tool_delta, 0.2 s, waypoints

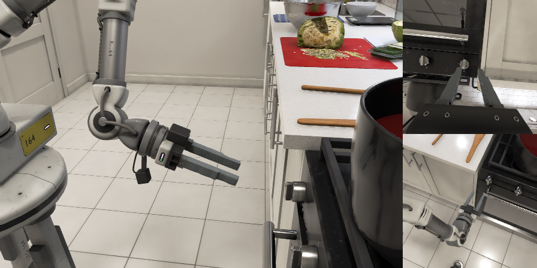R 52 356 549, 93 35 -15, 16 0 99, 40. Camera 1209, -1 45 89, 100 1 0

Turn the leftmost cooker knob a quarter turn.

R503488520500481501500
